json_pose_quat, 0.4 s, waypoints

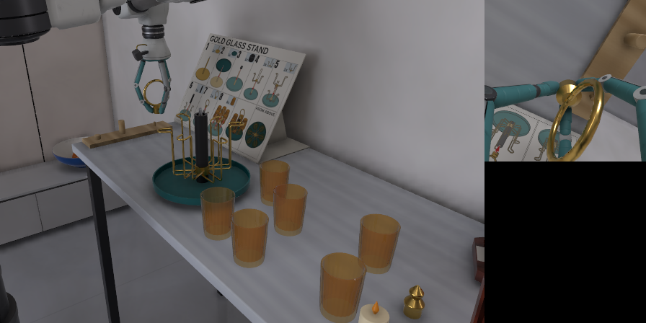R 667 -14 83, 1 0 -100, 51 86 0, 20, tips 0 -14 198, 17 11 199, -14 8 199. Base. Camera -395 -708 482, 84 34 -41, 38 -92 1
{"arm": {"position": [0.667, -0.014, 0.083], "rotation": [0.004, 0.266, 0.964, 0.000], "gripper": 0.020, "thumb": [0.000, -0.014, 0.198], "index": [0.017, 0.011, 0.199], "middle": [-0.014, 0.008, 0.199]}, "base": [0.000, 0.000, 0.000]}

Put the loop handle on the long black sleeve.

{"arm": {"position": [0.582, -0.109, 0.139], "rotation": [0.001, 0.268, 0.963, 0.000], "gripper": 0.023, "thumb": [0.000, 0.011, 0.188], "index": [-0.017, -0.010, 0.183], "middle": [0.021, -0.009, 0.182]}}
